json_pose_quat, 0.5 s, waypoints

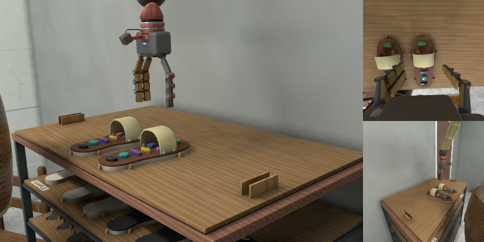R 473 -347 162, 0 0 -100, -13 -99 0, 106. Base. Camera -279 -1153 369, 71 67 -24, 68 -73 -3
{"arm": {"position": [0.473, -0.347, 0.162], "rotation": [0.000, -0.998, 0.065, -0.001], "gripper": 0.106}, "base": [0.000, 0.000, 0.000]}

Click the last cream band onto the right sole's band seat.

{"done": true}
